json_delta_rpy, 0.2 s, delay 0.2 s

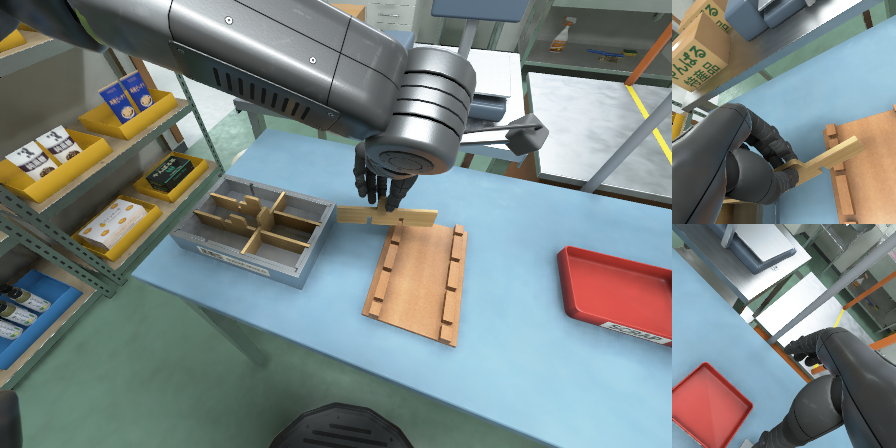R 399 -436 303, 0 0 -100, 100 0 0, 96, tips 15 -12 123, 21 106 124, 4 106 125, -13 107 122, -28 104 102. L 463 -25 139, -1 1 -100, -99 -11 1, 2, tips 15 -38 124, 21 -55 126, 3 -56 125, -13 -49 122, -28 -51 110. Base. Camera 161 9 450, 62 11 -78, 14 -99 -3

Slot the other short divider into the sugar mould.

{"left": {"position": {"x": 5.4, "y": 49.5, "z": 0.3}, "rotation": {"roll": 1.0, "pitch": 0.4, "yaw": 11.8}, "grip": 0.00}}
